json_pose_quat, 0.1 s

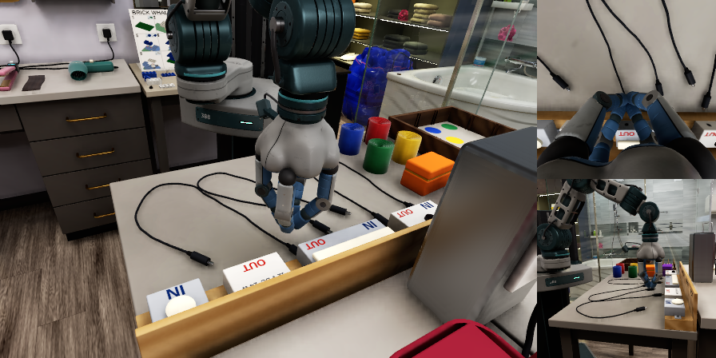R 522 278 57, -1 0 -100, 3 100 0, 0, tips 0 -8 159, 12 0 160, 0 10 158, -12 0 159. Base. Camera 908 334 360, -83 -20 -53, -26 96 5
{"arm": {"position": [0.522, 0.278, 0.057], "rotation": [0.003, -0.015, -1.000, 0.001], "gripper": 0.000, "thumb": [0.000, -0.008, 0.159], "index": [0.012, 0.000, 0.160], "middle": [0.000, 0.010, 0.158], "ring": [-0.012, 0.000, 0.159]}, "base": [0.000, 0.000, 0.000]}

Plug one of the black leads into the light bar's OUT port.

{"arm": {"position": [0.523, 0.271, 0.055], "rotation": [0.003, 0.044, -0.999, 0.001], "gripper": 0.015, "thumb": [0.000, -0.020, 0.158], "index": [0.020, 0.000, 0.157], "middle": [0.000, 0.020, 0.157], "ring": [-0.020, 0.000, 0.157]}}
